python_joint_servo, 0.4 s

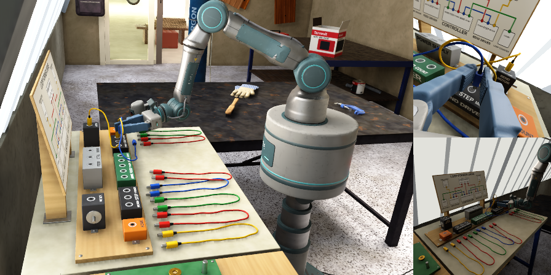R joints 14 60 109 139 72 5, 724 -17 96, 90 42 -16, 43 -90 4, 13. Torso joints 250. Base. Camera 630 1396 655, -15 -91 -38, -99 13 7
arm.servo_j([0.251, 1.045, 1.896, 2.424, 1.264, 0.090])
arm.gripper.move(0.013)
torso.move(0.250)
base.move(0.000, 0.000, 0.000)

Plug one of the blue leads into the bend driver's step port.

arm.servo_j([0.243, 1.080, 1.867, 2.427, 1.274, 0.128])
arm.gripper.move(0.000)
